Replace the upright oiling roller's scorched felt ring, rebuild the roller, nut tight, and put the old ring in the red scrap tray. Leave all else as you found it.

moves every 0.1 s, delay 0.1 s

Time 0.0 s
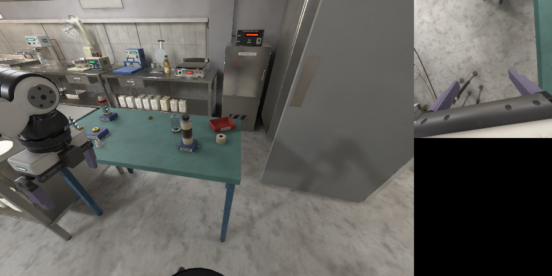C537 R417580305483598498515504599110e416551221

hold
B504498499
B513493497
B526486494
B539479491
B549474489
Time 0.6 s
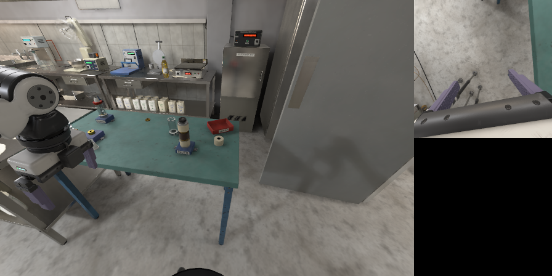C537 R417580305483598499515504599110e415551219

B554470488
B555470488
B553471488
B547475489
B538480491
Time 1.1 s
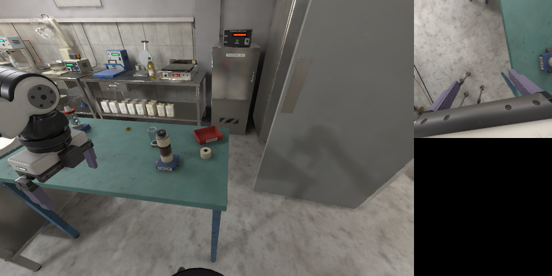C537 R417580305483598498515504599110e415551218

B525486494
B512493498
hold
hold
hold
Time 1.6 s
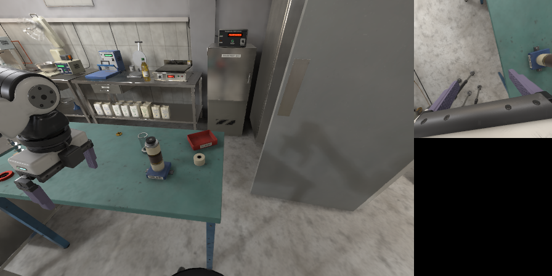C537 R417580305483598498515504599110e416551221

hold
hold
hold
R502500504500501500460e501495502
R504499509500503499460e503489505
R508499518499506498460e504484513
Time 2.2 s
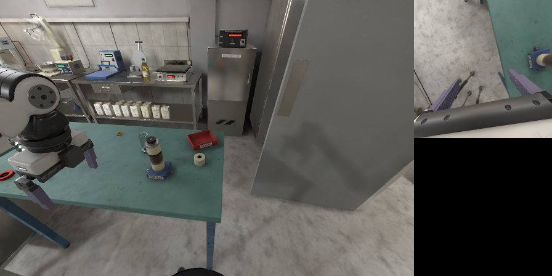C537 R417580306483598499516504599110e417549222

R512498526499508498500e500488523
R517497537499511497460e495495536
R520497544500514496463e491504547
R522497547499516496500e495502550
R523497548499516496500e501495549
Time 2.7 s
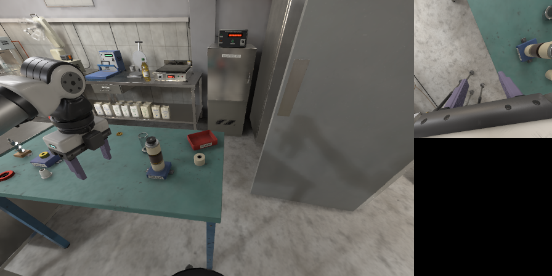C537 R424579321487599500532504595060e415546236

R523496549500515496500
R523496549500515496500
R522498549500516496500
R522498548499516496500
R521501544499514496500
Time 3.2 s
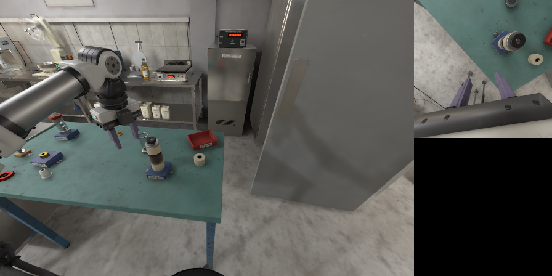C537 R435577346495600501557503582052e417545262

R519503539500513497500
R513509529500510498500
R508512519500506499500
R504513509
R502510503
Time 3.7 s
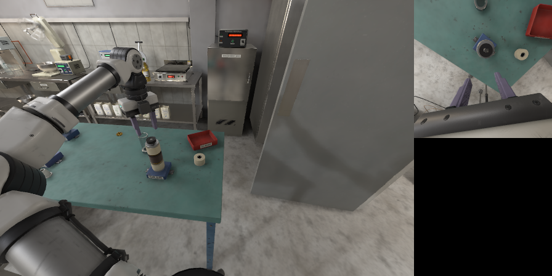C537 R443580364500600499573501569052e422548281

R500507500
hold
hold
R500500500
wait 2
R498501503500501500500
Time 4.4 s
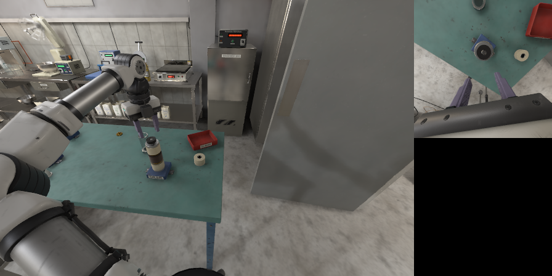C537 R443583365500600500573500569052e422549281

R496503506500503500500
R494506512500505500500
R492508517500506500500
R491508520500507500500
R490508519500507500500
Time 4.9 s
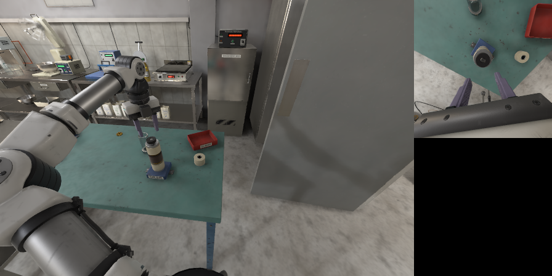C537 R441586371500600500578500563052e423551285

R493506514501505500500
R496504508501503500500
R498502503
R499501502500501500500
R499500501
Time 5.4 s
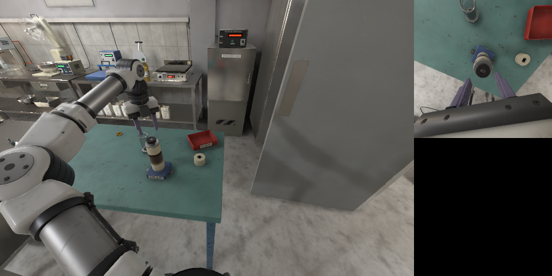C537 R438588376500600500582500558052e424553290

hold
hold
hold
hold
R500501500500521500500
R500502500500543500500
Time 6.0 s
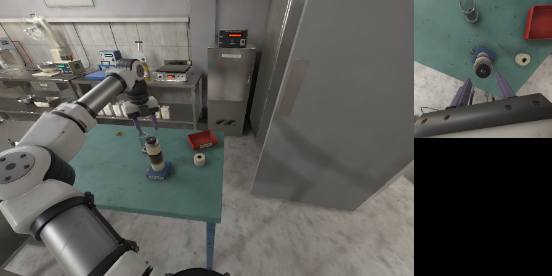C537 R438588376500600500583500556052e425553290

R500502500500553500500
R500502500501554500500
R501502500501554500500e500499500
R500502500500554500500
R500501500500554500500
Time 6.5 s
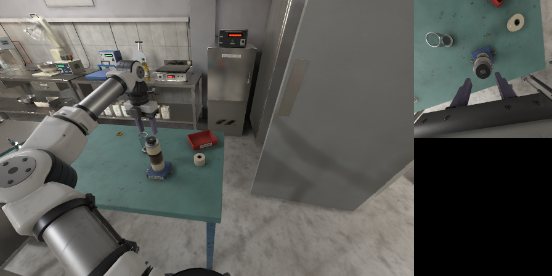C537 R438589376500600500594500465052e424555290

R500502501500554500500
R500503500500554500500e499502500
R500502500501554500500e500494497
R500501500501554500500
R500502500500554500500
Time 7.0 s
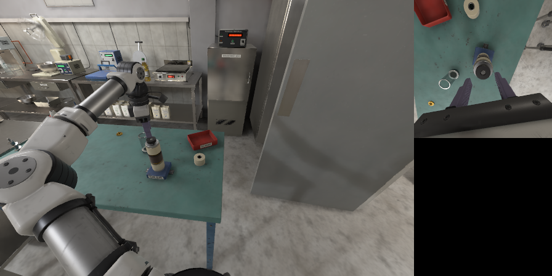C537 R438590376500600500525500403052e424556290

R500503500500554500500
R500503500500554500500e500499499
R500502500501554500500e500494497
R500501500501554500500
R500502500500554500500
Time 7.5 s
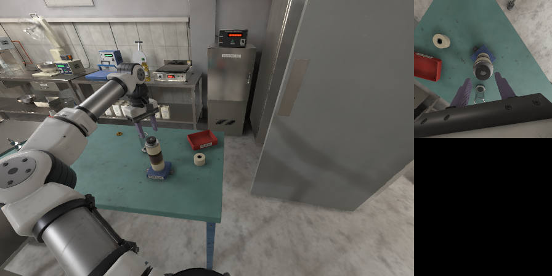C537 R438591376500600500428500431052e423556290

R500502500500551500500
R500501500500538500500
R500500500500523501500
R500500500500511501500
hold
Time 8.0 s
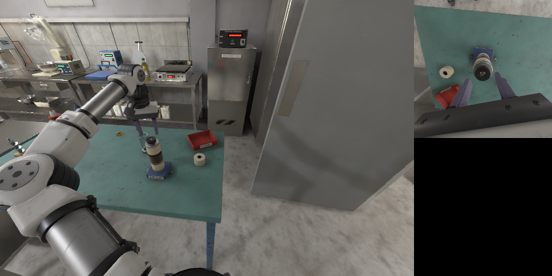C537 R438592376500600500402500483052e423558291

hold
R500506500
R500512500
R500518500
R500521500
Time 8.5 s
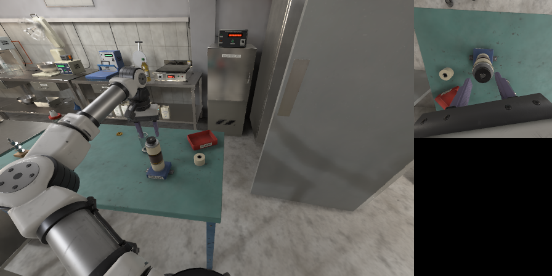C537 R438595376500600500401500483052e423560290

R500518500
R500512500
R500505500501500499500
hold
R500500500
